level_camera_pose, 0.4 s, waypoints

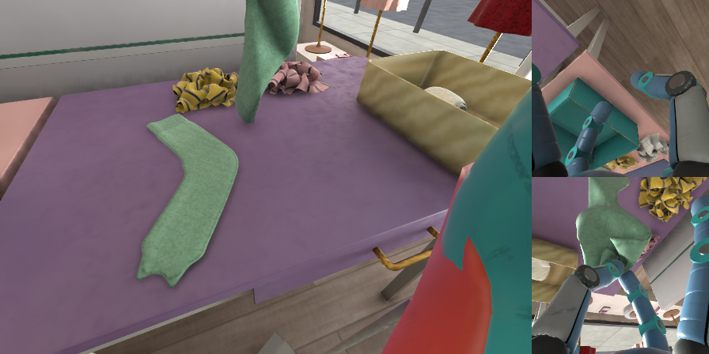R -12 -95 430, -2 97 26, -8 -26 96, 0, tips 0 -5 124, 77 0 122, 0 7 123, -76 0 122. L -323 -16 -135, -2 100 0, 44 1 -90, 30, tips 0 22 123, 95 0 110, 0 -21 123, -93 0 111. Base. Head -45 45. Camera 1086, 0 71 71, 100 0 0
R497476358498597526492474596000t500500500i500500500m500500500r500500500 L419496216498600500544501410030t500500500i500500500m500500500r500500500 B500500500 E500500

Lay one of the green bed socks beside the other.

R460476357498594535496465593000t500527479i499500500m500466471 Li501500498r497500497 E500499
